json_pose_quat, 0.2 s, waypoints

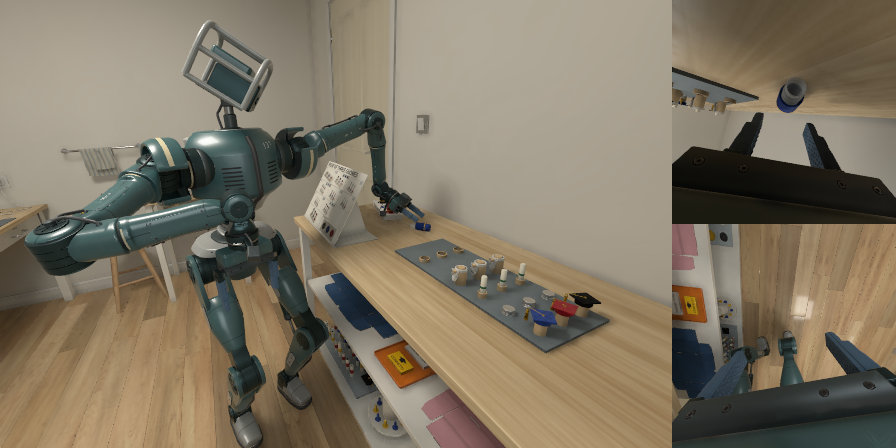R 379 -173 108, 0 0 -100, 0 -100 0, 110. L 295 635 59, 85 17 -49, -20 98 0, 56. Base. Camera 953 -422 484, -70 63 -34, 68 73 -5
{"right": {"position": [0.379, -0.173, 0.108], "rotation": [0.000, -1.000, 0.000, 0.000], "gripper": 0.110}, "left": {"position": [0.295, 0.635, 0.059], "rotation": [0.501, -0.086, 0.860, 0.049], "gripper": 0.056}, "base": [0.000, 0.000, 0.000]}

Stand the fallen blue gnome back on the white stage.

{"left": {"position": [0.299, 0.636, 0.042], "rotation": [0.501, -0.092, 0.859, 0.052]}}
